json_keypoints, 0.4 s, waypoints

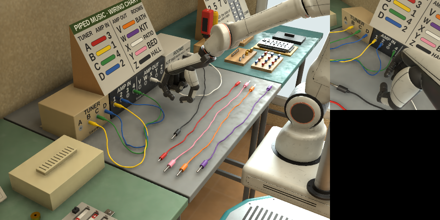R 485 80 61, 0 17 -98, 100 5 1, 7, tips 25 46 155, 25 87 157, 9 62 106, -14 57 93, -30 56 84. Base. Camera -146 1181 800, 45 -73 -52, -85 -53 0
{"arm": {"points": [485.8, 59.3, 179.2, 472.0, 79.6, 60.9, 498.9, 81.0, 61.1], "thumb": [24.6, 46.1, 155.1], "index": [25.3, 87.1, 156.8], "middle": [9.0, 61.8, 105.5], "ring": [-13.7, 57.2, 93.2], "little": [-30.4, 55.6, 84.3]}, "base": [0.0, 0.0, 0.000]}

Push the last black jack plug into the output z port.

{"arm": {"points": [486.6, 58.3, 178.7, 472.5, 79.0, 60.5, 499.5, 80.4, 60.7], "thumb": [24.7, 46.1, 155.1], "index": [25.3, 87.6, 156.6], "middle": [8.9, 62.3, 105.4], "ring": [-13.7, 57.1, 93.3], "little": [-29.9, 55.3, 84.1]}, "base": [-28.3, 32.9, 0.000]}
